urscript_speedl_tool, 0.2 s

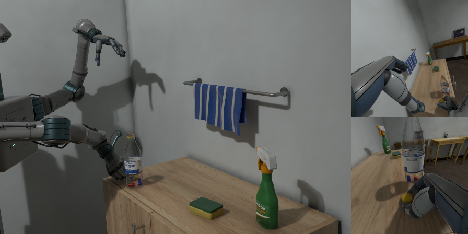R -200 548 1461, 66 75 8, 12 0 -99, 7, tips 16 30 121, 15 71 123, 7 33 78, -8 29 71, -16 31 61. L -289 84 1654, 15 89 -44, -88 32 35, 93, tips 15 10 122, 21 -103 119, 4 -105 123, -13 -106 119, -28 -102 98. Camera 561, -1 21 98, 100 5 0

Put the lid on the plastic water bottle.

speedl(in_tool([0.000, 0.000, 0.000, 0.00, 0.00, 0.00]), a=5) # right
rq_move(255) # right
set_thumb([0.000, 0.000, 0.000]) # right
set_index([-0.001, -0.008, -0.001]) # right
set_middle([0.000, -0.005, -0.018]) # right
set_ring([0.001, -0.002, -0.016]) # right
set_little([-0.002, 0.000, -0.005]) # right
speedl(in_tool([0.000, 0.000, 0.000, 0.00, 0.00, 0.00]), a=5) # left
rq_move(0) # left
set_thumb([0.000, -0.013, 0.000]) # left
set_index([0.000, 0.010, 0.002]) # left
set_middle([0.000, 0.013, 0.000]) # left
set_ring([0.000, 0.013, 0.000]) # left
set_little([0.000, 0.008, 0.005]) # left
